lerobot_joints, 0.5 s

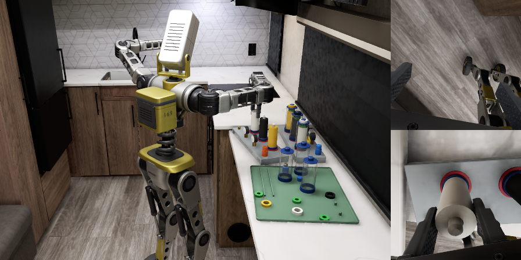R joints 89 15 -89 64 -91 90 67, 545 -78 143, -1 0 -100, -32 -95 0, 44. L joints -7 116 17 106 117 -91 22, 359 395 295, 0 0 -100, 0 -100 0, 110. Torso joints 478. Base. Camera -1020 -1314 862, 62 69 -38, 74 -67 -1
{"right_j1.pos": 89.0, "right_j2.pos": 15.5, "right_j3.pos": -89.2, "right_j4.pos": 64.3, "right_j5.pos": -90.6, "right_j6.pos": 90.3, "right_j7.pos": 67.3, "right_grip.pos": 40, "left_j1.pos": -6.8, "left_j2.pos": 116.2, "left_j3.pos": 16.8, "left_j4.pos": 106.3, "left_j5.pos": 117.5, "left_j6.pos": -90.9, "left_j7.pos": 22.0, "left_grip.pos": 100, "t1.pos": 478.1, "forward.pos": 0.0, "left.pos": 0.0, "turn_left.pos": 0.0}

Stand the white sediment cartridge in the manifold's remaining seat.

{"right_j1.pos": 89.0, "right_j2.pos": 15.5, "right_j3.pos": -89.3, "right_j4.pos": 64.4, "right_j5.pos": -90.7, "right_j6.pos": 90.2, "right_j7.pos": 66.9, "right_grip.pos": 50, "left_j1.pos": -6.8, "left_j2.pos": 116.3, "left_j3.pos": 16.8, "left_j4.pos": 106.3, "left_j5.pos": 117.5, "left_j6.pos": -90.9, "left_j7.pos": 22.0, "left_grip.pos": 100, "t1.pos": 478.1, "forward.pos": 0.0, "left.pos": 0.0, "turn_left.pos": 0.0}
